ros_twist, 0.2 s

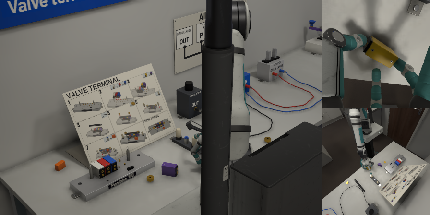R 400 -294 35, 21 -8 -97, -60 -80 -7, 60, tips 0 -38 146, 113 -37 129, 23 31 147, -22 31 147, -112 -36 130. Base. Camera -527 703 935, 68 -57 -45, -66 -75 -3

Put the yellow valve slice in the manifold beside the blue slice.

twist: {linear: {x: 0.000, y: 0.000, z: -0.004}, angular: {x: 0.00, y: 0.00, z: 0.00}}
gripper: {position: 0.053}
thumb: {thumb_x: 0.000, thumb_y: 0.000, thumb_z: 0.000}
index: {index_x: 0.000, index_y: 0.000, index_z: 0.000}
middle: {middle_x: 0.009, middle_y: 0.014, middle_z: 0.000}
ring: {ring_x: 0.006, ring_y: -0.010, ring_z: 0.000}
little: {little_x: 0.000, little_y: 0.000, little_z: 0.000}
cmd_vel: {linear: {x: 0.000, y: 0.000}, angular: {z: 0.00}}
